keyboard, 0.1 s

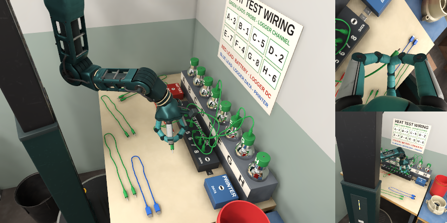R 21 637 570, 10 92 -37, -88 -8 -46, 1, tips 0 -10 137, 4 3 134, -10 6 137. Base. Camera 797, 1 65 76, 100 -1 0

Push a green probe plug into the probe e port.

> d9 r12 w16 i5 e1 l2 z2 thumb 0 0 -1 index -1 0 -1 middle 0 -1 -1
